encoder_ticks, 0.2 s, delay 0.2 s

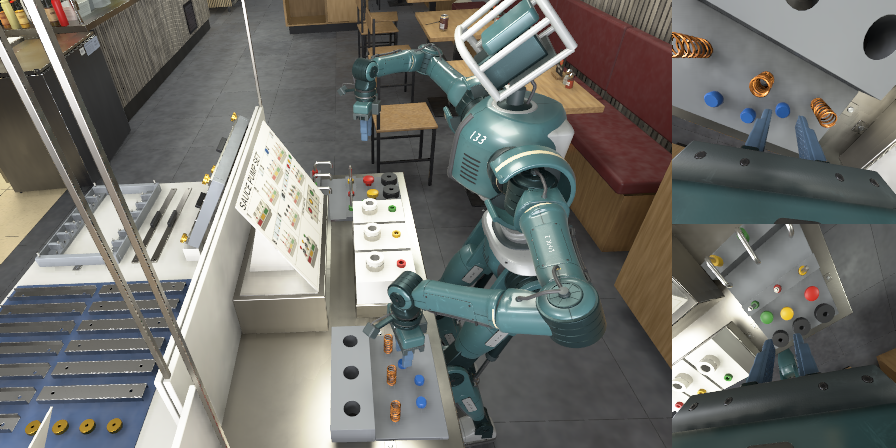R joints 118 74 -103 120 104 -98 67, 363 -319 262, 0 0 -100, -34 -94 0, 27. L joints 88 86 -113 123 -105 70 -127, 316 373 51, 0 1 -100, 23 -97 -1, 34. Torso joints 425. Base. Camera 418 992 913, 4 -79 -61, -100 0 -6
3386,2888,875,3417,3226,935,2805,27,3051,3024,757,3449,857,2839,608,34,425,0,0,2048

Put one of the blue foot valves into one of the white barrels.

3386,2888,875,3417,3226,935,2805,27,3021,3004,743,3422,837,2798,611,34,425,0,0,2048
